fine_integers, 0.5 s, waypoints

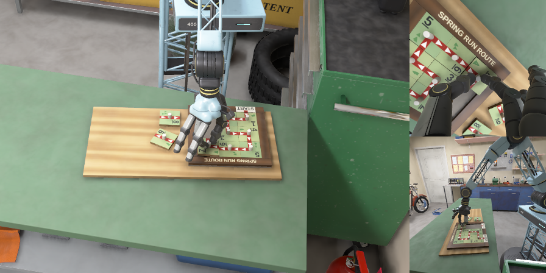R 731 -49 64, 22 5 -97, 56 -82 9, 9, tips 0 -17 176, 30 111 167, 0 16 178, -30 110 168. Base. Camera 1871 -282 1320, -67 13 -73, 11 99 7
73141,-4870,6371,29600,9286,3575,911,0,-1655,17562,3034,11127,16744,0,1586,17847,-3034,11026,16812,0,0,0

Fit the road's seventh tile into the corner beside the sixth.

73318,-5091,5371,30402,9368,4151,0,0,-1416,17460,3034,11146,16728,0,1095,17627,-3034,11016,16821,21,0,-1
